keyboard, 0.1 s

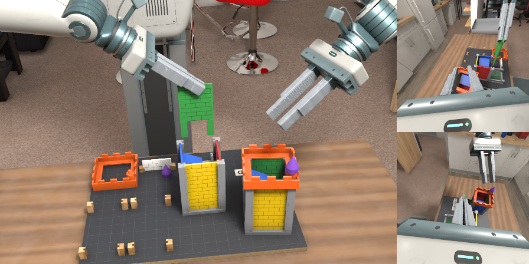R -24 462 830, 78 63 6, 8 0 -100, 3. L 132 485 735, -74 58 -34, -42 -1 91, 30. Camera 753, -3 57 82, 100 5 0

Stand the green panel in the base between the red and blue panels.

R> f2 x3
